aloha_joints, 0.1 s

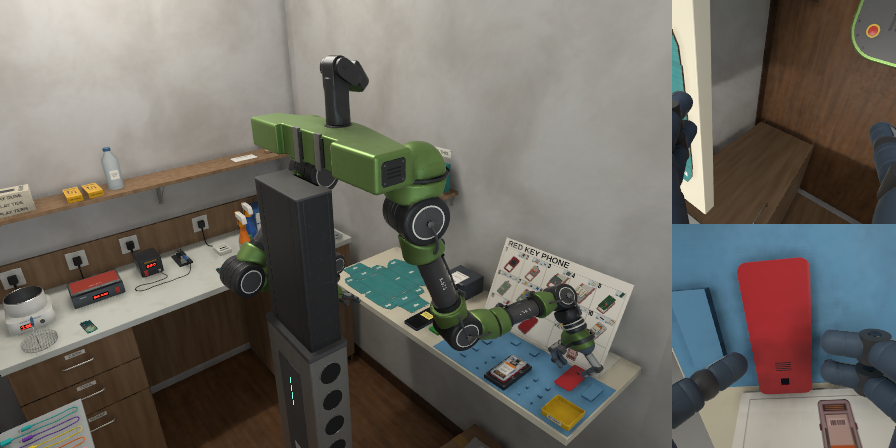R joints 14 15 80 -40 -83 -106, 545 -413 931, 0 -3 -100, -4 100 -3, 48, tips 0 -33 130, 12 32 131, -12 32 130. L joints 8 -56 137 0 -94 0, 160 232 951, 45 6 -89, -88 -13 -45, 126, tips 0 75 145, 12 -74 147, -12 -74 147. Torso joints 771. Base. Camera -588 -930 1931, 49 77 -41, 83 -56 -6
[0.136, -0.978, 2.392, 0.001, -1.643, 0.006, 1.00, 0.000, 0.075, 0.145, 0.012, -0.074, 0.147, -0.012, -0.074, 0.147, 0.244, 0.256, 1.403, -0.697, -1.454, -1.845, 0.38, 0.000, -0.033, 0.130, 0.012, 0.032, 0.131, -0.012, 0.032, 0.130, 0.771, 0.000, 0.000, 0.000]

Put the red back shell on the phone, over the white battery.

[0.131, -0.977, 2.392, 0.001, -1.643, 0.011, 1.00, 0.000, 0.075, 0.145, 0.012, -0.074, 0.147, -0.012, -0.074, 0.147, 0.245, 0.251, 1.386, -0.702, -1.431, -1.827, 0.38, 0.000, -0.034, 0.129, 0.012, 0.033, 0.130, -0.012, 0.032, 0.130, 0.771, 0.000, 0.000, 0.000]
